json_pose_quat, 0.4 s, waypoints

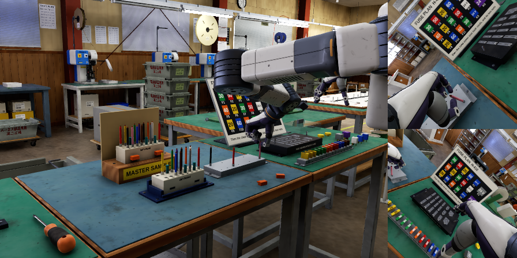R 356 -471 209, 0 0 -100, 100 0 0, 96, tips 15 -12 123, 21 106 124, 4 106 125, -13 107 122, -28 104 102. L 501 -142 67, 11 2 -99, -90 43 -9, 6, tips 17 -32 106, 18 -63 108, 7 -44 74, -10 -40 66, -21 -39 59. Base. Camera -24 963 372, 58 -79 -20, -80 -59 2
{"right": {"position": [0.356, -0.471, 0.209], "rotation": [0.000, 0.707, 0.707, 0.000], "gripper": 0.096, "thumb": [0.015, -0.012, 0.123], "index": [0.021, 0.106, 0.124], "middle": [0.004, 0.106, 0.125], "ring": [-0.013, 0.107, 0.122], "little": [-0.028, 0.104, 0.102]}, "left": {"position": [0.501, -0.142, 0.067], "rotation": [0.053, -0.534, 0.844, -0.019], "gripper": 0.006, "thumb": [0.017, -0.032, 0.106], "index": [0.018, -0.063, 0.108], "middle": [0.007, -0.044, 0.074], "ring": [-0.010, -0.040, 0.066], "little": [-0.021, -0.039, 0.059]}, "base": [0.000, 0.000, 0.000]}

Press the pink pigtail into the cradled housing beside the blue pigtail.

{"left": {"position": [0.500, -0.143, 0.066], "gripper": 0.000, "thumb": [0.017, -0.037, 0.106], "index": [0.018, -0.057, 0.108]}}
